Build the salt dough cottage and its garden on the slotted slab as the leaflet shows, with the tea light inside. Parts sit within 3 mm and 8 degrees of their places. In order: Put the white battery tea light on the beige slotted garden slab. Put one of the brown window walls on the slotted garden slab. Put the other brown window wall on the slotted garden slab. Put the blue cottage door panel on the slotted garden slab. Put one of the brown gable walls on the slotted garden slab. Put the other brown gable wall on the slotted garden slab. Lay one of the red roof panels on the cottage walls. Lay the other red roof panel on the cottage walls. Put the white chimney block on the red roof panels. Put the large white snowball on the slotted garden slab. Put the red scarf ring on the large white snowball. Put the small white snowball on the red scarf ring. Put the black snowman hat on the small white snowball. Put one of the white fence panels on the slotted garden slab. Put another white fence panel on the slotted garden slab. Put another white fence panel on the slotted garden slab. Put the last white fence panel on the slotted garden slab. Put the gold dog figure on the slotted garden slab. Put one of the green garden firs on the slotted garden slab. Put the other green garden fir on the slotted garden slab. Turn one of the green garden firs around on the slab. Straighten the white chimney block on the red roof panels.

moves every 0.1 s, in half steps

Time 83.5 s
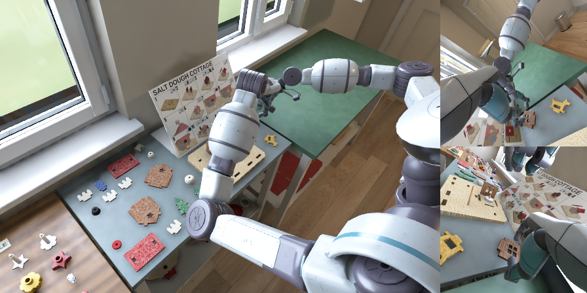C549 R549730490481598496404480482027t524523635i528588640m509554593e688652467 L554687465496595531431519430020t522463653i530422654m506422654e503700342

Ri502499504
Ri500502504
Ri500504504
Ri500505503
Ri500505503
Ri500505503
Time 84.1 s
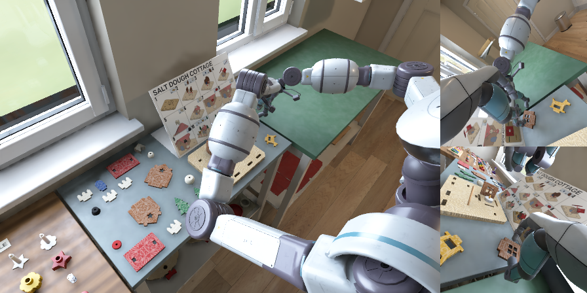C549 R549730490481598496404480482029t524523635i530592647m509554593e688652467 L554687465496595531431519430020t522463653i530422654m506422654e503700342

Ri500505503
Ri500505503
Ri500505502
Ri500505502
Ri500505502
Ri500505502
Ri500505502
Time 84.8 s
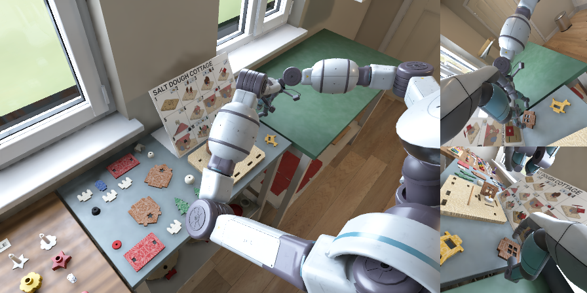C549 R549730490481598496404480482036t524523635i530605653m509554593e688652467 L554687465496595531431519430020t522463653i530422654m506422654e503700342

Ri500505501
Ri500506501
Ri500506501
Ri500505501
Ri500505501
Ri500506500
Ri500505500
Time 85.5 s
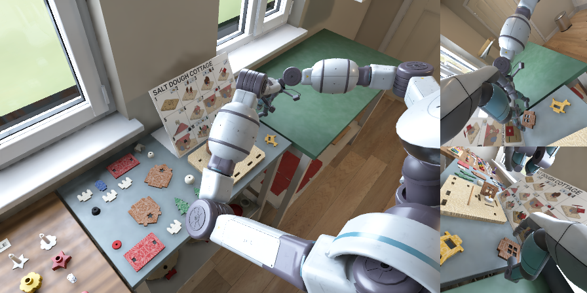C549 R549730490481598496404480482041t524523635i530616655m509554593e688652467 L554687465496595531431519430020t522463653i530422654m506422654e503700342

hold
hold
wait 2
R497506500
R497512500
R497520500
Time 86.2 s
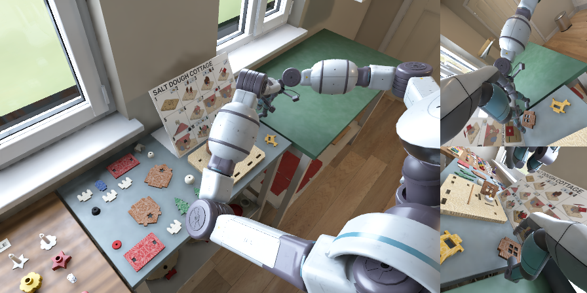C549 R549731490481598496404480482043t524523635i530619655m509554593e688653467 L554687465496595531431519430020t522463653i530422654m506422654e503700342

R497524500
R497526500
R497522500e493504501
R498516501e496500501
R500512500
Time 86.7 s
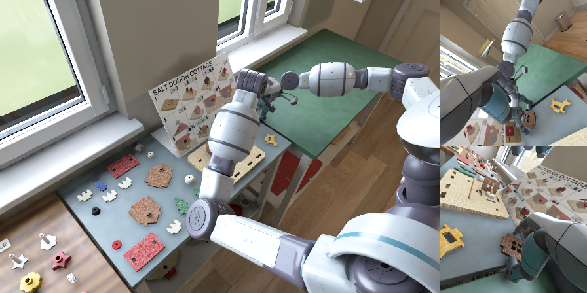C549 R548736490480598496404480482043t524523635i530619655m509554593e686654467 L554687465496595531431519430020t522463653i530422654m506422654e503699342

hold
hold
hold
Rt501501499i492493500
Rt501505499i492490500
R499508498t500508499i493487500
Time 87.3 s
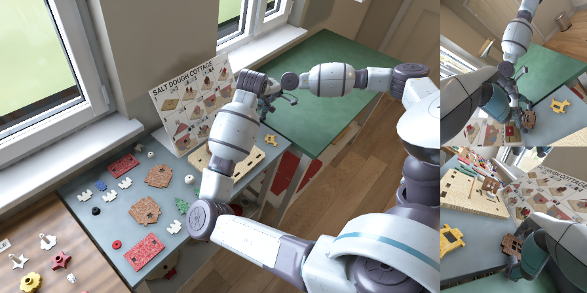C549 R548736489480598496404480482038t524527633i523616654m509554593e686654468 L554687465496595531431519430020t522463653i530422654m506422654e503700342

Rt500508500i497486497
R501508502500500500500i499485494
Rt500494503i501496501
Rt500496503i502493504m500500498
Rt500499502i502489505m500499496
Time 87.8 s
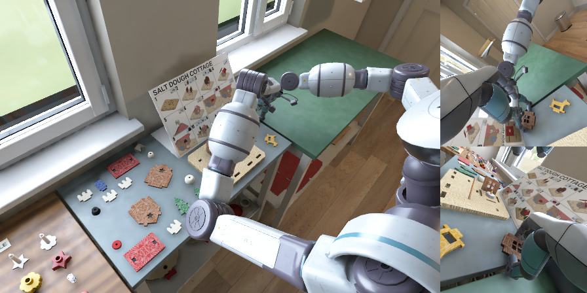C549 R548736489480598496404480481034t524528635i522612654m509554592e686655468 L554687465496595531431519430020t522463653i530422654m506422654e503699342

Rt500500501
Rt500502500m500500496
Rm500500496
Rm500500496
Ri501489501m500500496
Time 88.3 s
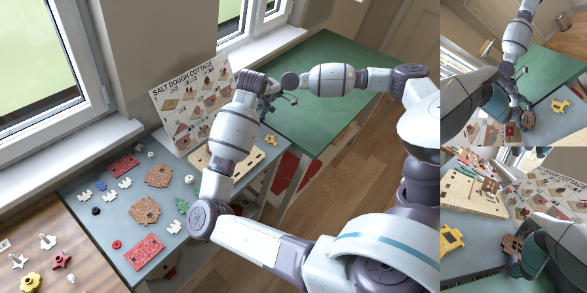C549 R548736490480598496404479482033t524529635i522612655m509554586e686655467 L554687465496595531431519430020t522463653i530422654m506422654e503700342

hold
Rm500500496
hold
hold
R503508500t500500499m500501498
R503506500
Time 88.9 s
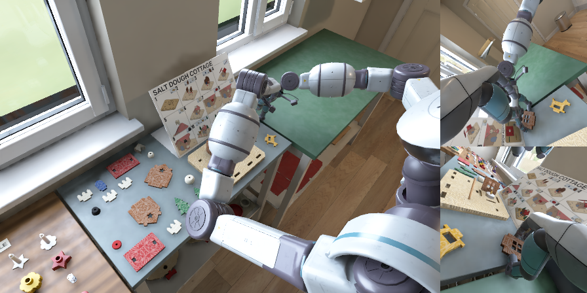C549 R548736490480598496404479482033t524529635i522612655m509554580e686655467 L554687465496595531431519430020t522463653i530422654m506422654e503700342

R500504500
R500502500
R502500499
R503500500
R500498500
R500496500
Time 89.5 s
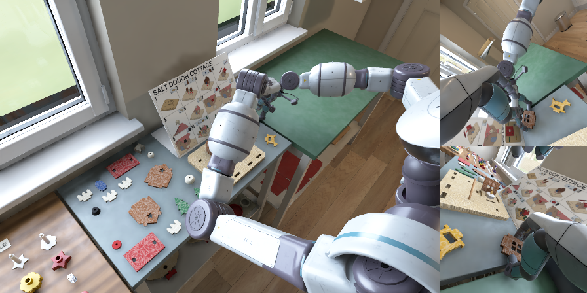C549 R548735490480598496404479482034t524527635i522610655m509555579e687655467 L554687465496595531431519430020t522463653i530422654m506422654e503699342

R500494500
R500494500
R500490500
R500486500
R500478500
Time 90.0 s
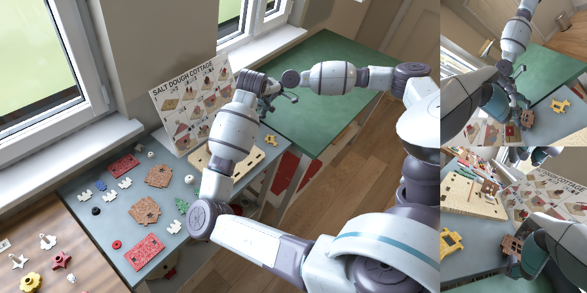C549 R548733490480598496404480482034t524527635i522610655m509555579e687654467 L554687465496595531431519430020t522463653i530422654m506422654e503699342

R500474500
R500480500
hold
hold
hold
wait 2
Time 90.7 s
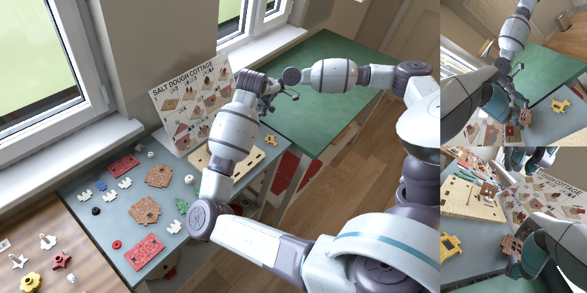C549 R548730490480598496404480482034t524527635i522610655m509555579e687652468 L554687465496595531431519430020t522463653i530422654m506422654e503699342

R502494496504498505500
R503490495508496509500
R507482489514492517500 L498494501497494500500
R506476485519490523500 L497486503495488497500
R507476481522490526500 L495476507489478493500
